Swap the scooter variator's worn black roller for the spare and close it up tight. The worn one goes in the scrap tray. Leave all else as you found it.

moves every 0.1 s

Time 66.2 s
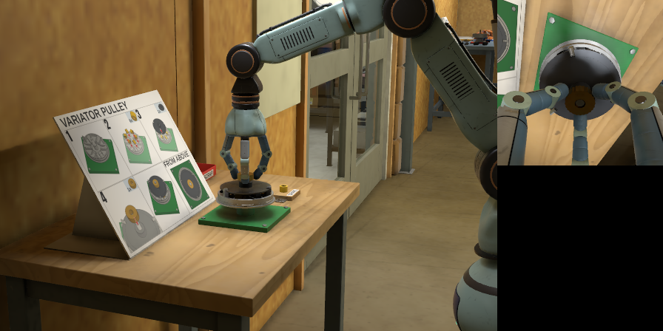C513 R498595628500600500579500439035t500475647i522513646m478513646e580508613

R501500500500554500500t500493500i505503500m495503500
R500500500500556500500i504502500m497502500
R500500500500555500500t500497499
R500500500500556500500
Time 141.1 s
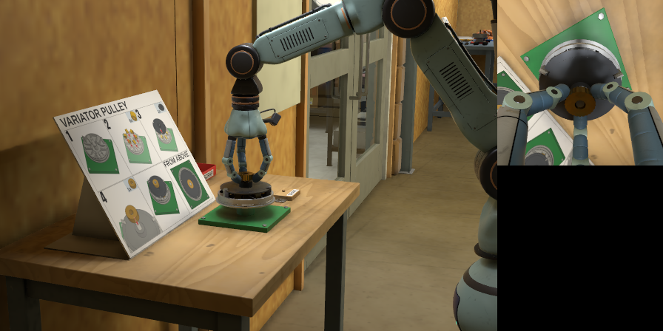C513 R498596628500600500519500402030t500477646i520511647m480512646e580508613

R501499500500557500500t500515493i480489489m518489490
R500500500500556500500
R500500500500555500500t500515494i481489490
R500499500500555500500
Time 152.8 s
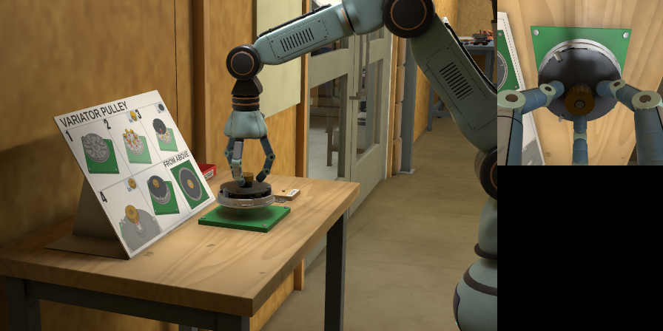C513 R498596628500600500570500429045t500470647i526516647m474515646e580508613

R500500500500463500500t500505500i495497500m504498500
R500500500501474500500
R500500500501483500500t500505500i495497500m504498500
R500500500500491500500t500505500i495497500m504498500
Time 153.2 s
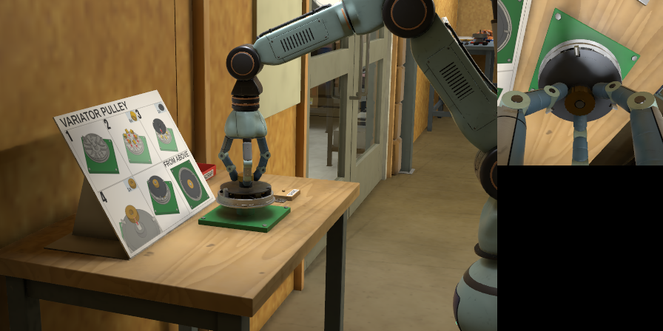C513 R498596628500600500591500458035t500475647i522513647m477513646e580508613

Rt500505500i495497500m504498500
Rt500500499i499499499m504498500
Rt500504499i495497498m503498499
R500501500500504500500t500510496i488492494m510494495
R500500500500523500500t500516493i481489490m516490491
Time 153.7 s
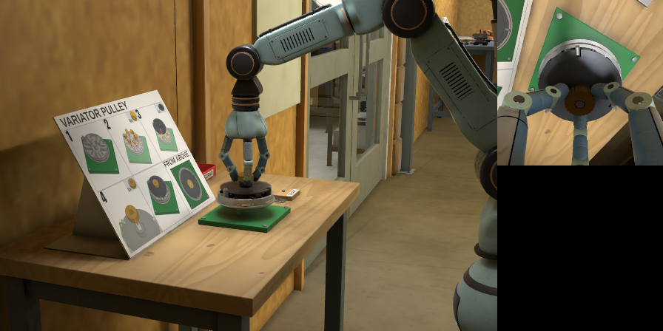C513 R498596628500600500591500458032t500476647i520512647m480512647e580508613

R501500500500544500500t500517493i479488489m518489491
R501500500500554500500t500516493m517489491
R500500500500556500500i481488490
R500500500500555500500m518490491
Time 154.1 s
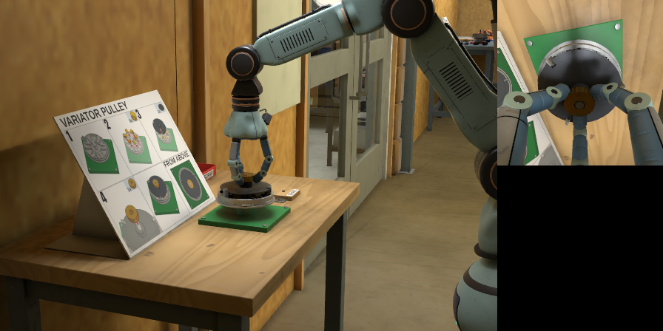C513 R498596628500600500538500407029t500477646i519512646m480511646e579508613

R500500500500555500500
R500500500500555501500
R500500500500556501500
R501500500500556500500
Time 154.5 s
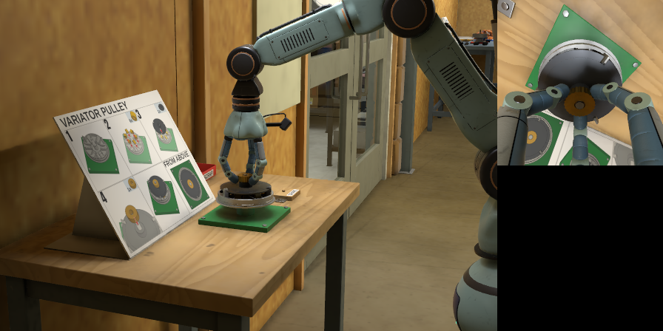C513 R498596628500600500458500409029t500477646i519511646m480512646e580508613

R500500500500557500500
R500500500500555500500
R500500500500555500500
R500500500500556500500
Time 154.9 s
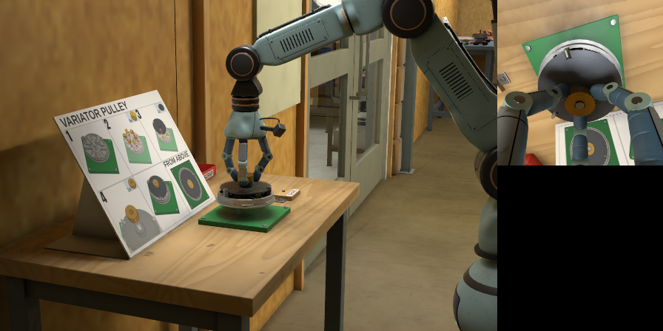C513 R498596628500600500404500471029t500477646i519512647m480512646e579508613

R501500500500556501500
R501500500500556501500
R500500500500556500500
R500500500500556500500
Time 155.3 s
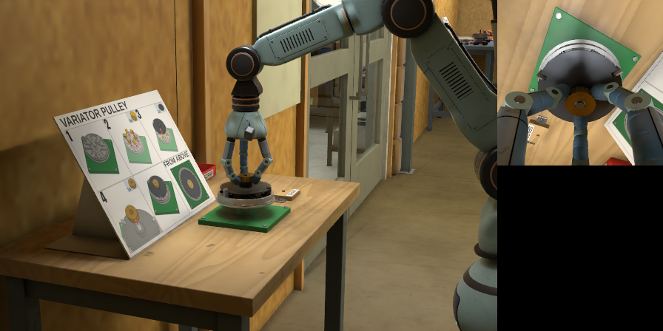C513 R498596628500600500415500552029t500478646i519512647m480512646e579508613

R500500500500555500500
R500500500500556501500
R500500500500555501500
R501500500500555500500
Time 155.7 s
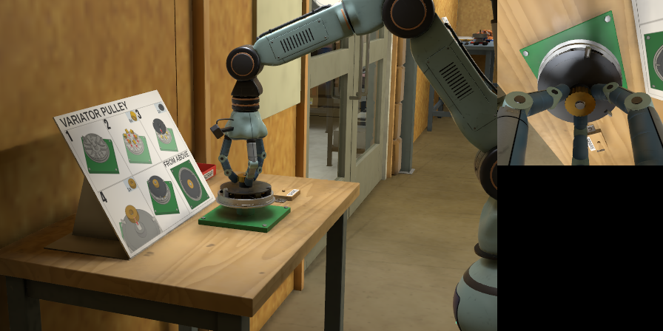C513 R498596628500600500480500598029t500478646i519512647m480512646e580508613

R500500500500556500500m517488490
R500500500500557500500
R501500500500556500500
R501500500500556500500
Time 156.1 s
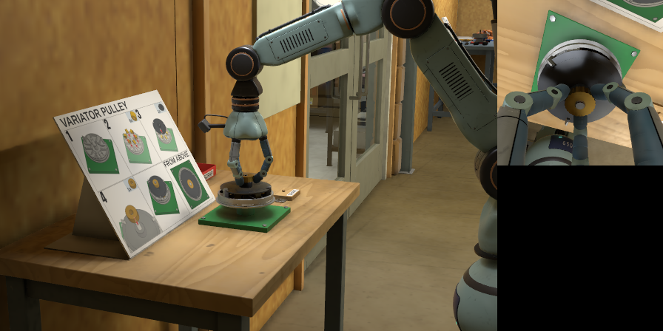C513 R498597628500600500551500586029t500477646i519512647m480512646e579508613

R500500500500555500500
R500500500500548500500
R500500500500538500500t500512496i485491493m513491494
R501500499501527500500t500504499i495497498m505497498
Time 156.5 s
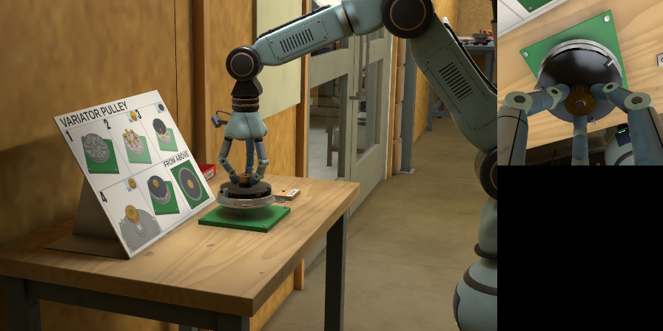C513 R498597628500600500598500522030t500477646i519512647m480512646e579508613

R501500499501513500500t500499500i501500500m499500500
R500500500500485500500t500497500i503502500m497502500
R500500500499459500500t500496499i503503500m496502500
R500500500500447499500t500494499i506504499m494504500
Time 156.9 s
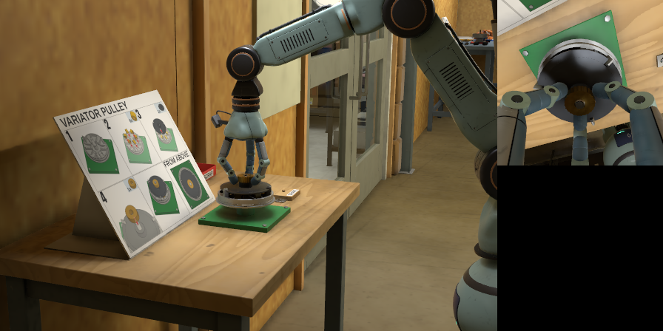C513 R498597628500600500592500539036t500474647i522513647m478513646e580508613

R500500500500445500500t500496500i505502500m496502501
R500500500500444500500i503501500m498501500
R500500500500445500500
R500500500500444499500
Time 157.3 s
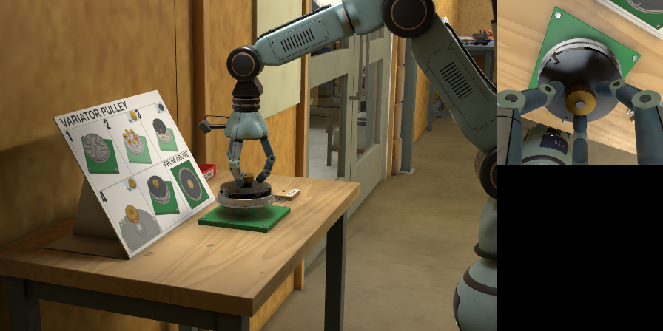C513 R499597628500600500543500590045t500469647i527515647m474515646e580508613

R500500500500444499500
R500500500500444500500
R500500500500445500500
R500500500500445500500
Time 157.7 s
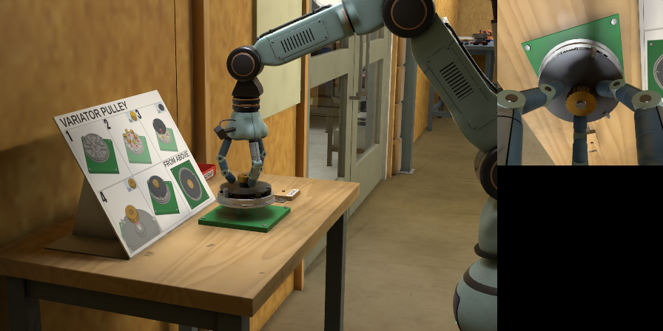C513 R499597628500600500452500588045t500469647i527515647m474515646e580508613

R499500500500445499500
R500500500500444499500
R500500500500445500500
R500500500500445500500
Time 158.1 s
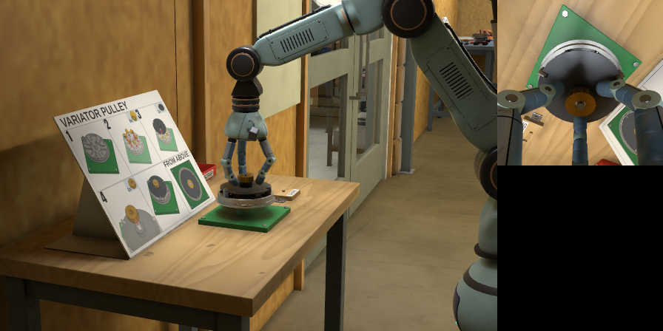C513 R498597628500600500403500524045t500470647i527515647m474515646e580508613

R500500500500444499500
R500500500500445499500
R500500500500445500500
R500500500500444500500
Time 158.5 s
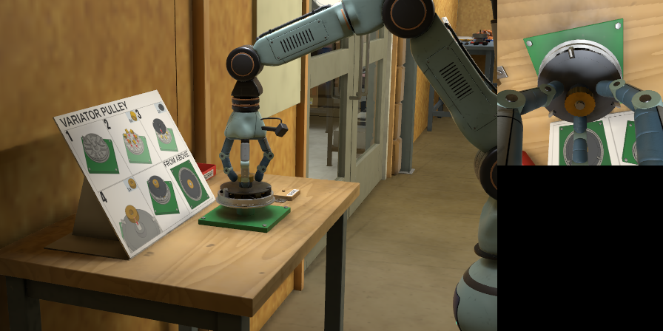C513 R498597628500600500411500454045t500470647i527515647m474515646e580508613

R500500500500446499500
R500500500500453499500
R500500500500462500500t500505500i495497500m503498501
R500500500500474500500
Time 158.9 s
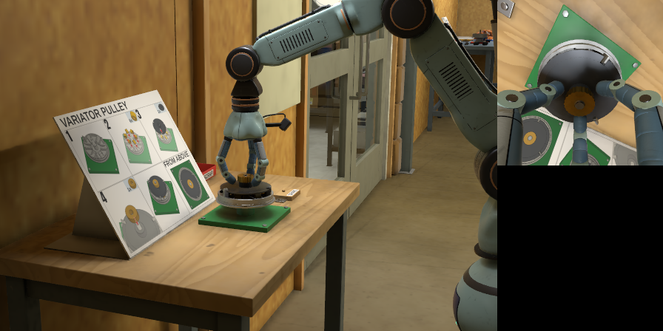C513 R498597628500600500473500404043t500471647i526515647m475515646e579508613

R500500500500483500500t500505500i495497500m504498500
R500500500500491500500t500505500i495497500m505497500
Rt500505500i495497500m505497500
Rt500500499i499500500m502499500
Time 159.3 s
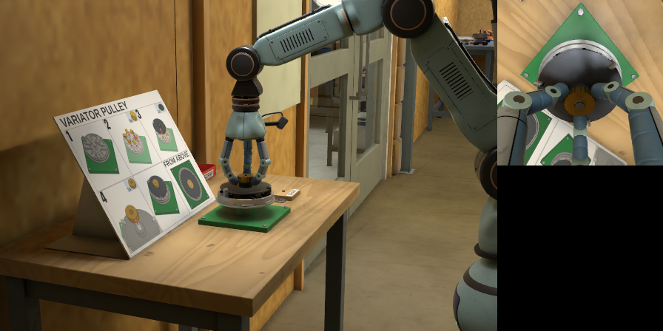C513 R498596628500600500489500401032t500476647i520512648m478512648e580508613

Rt500506497i492496496m508496496
R500500500500504500500t500512495i485491492m515492492
R500500500500521500500t500517493i480488489m520489489
R500500500500539500500i481489490m519489490
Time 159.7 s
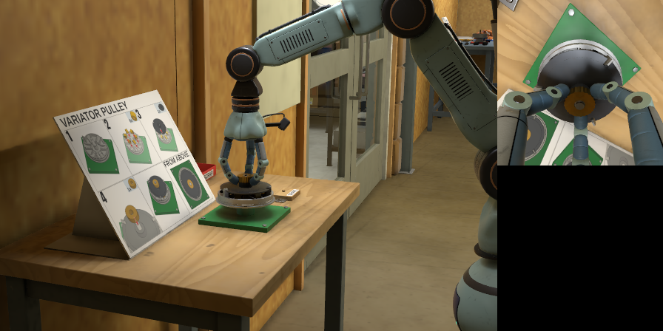C513 R498597628500600500468500405029t500477646i520510646m481513646e579508613

R500499500500548500500
R500499500500551500500t500515494
R500499500500550500500
R500499500500551501500m517487491
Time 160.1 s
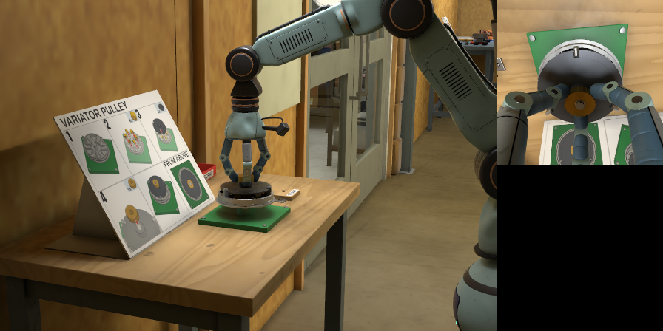C513 R498597628500600500412500452029t500477646i520510646m481513646e579508613

R500499499500550501500
R501499499500551500500
R500499500500550500500
R500499500500550500500
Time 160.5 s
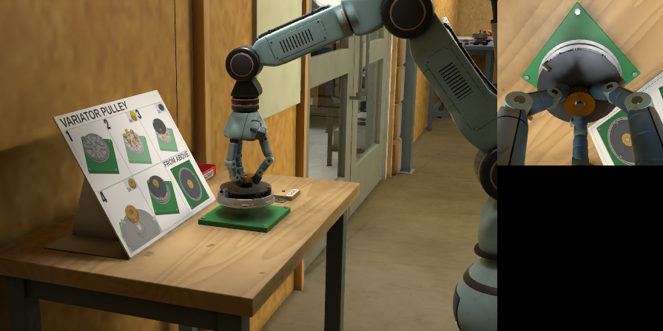C513 R498597628500600500401500516029t500477646i519511646m480512647e579508613

R500499500500551501500
R500500500500551501500
R501499500500550500500
R500499500500550500500
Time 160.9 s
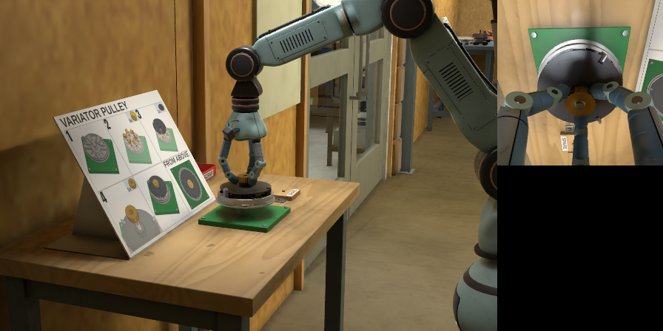C513 R498597628500600500448500585029t500478646i520511646m481513647e579508613

R500499500500550500500
R501499500500549501500i480491490m517486490
R500499500500544501500
R500499499500537500500
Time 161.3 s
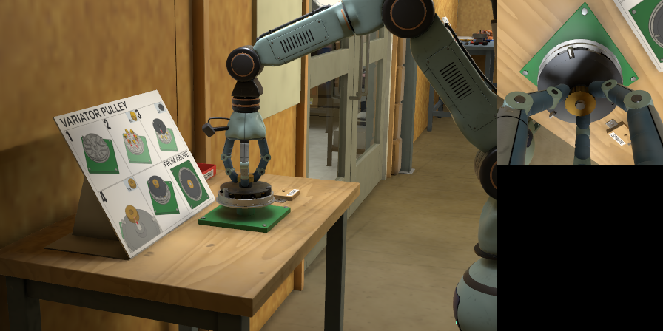C513 R498597628500600500513500599029t500478646i522507646m484516646e580508613

R500499500500527500500i477495489m513482490
R500499500500518500500i475498489m510479490
R501499500500509500500i476501490m510477490
Ri476503491m510475490
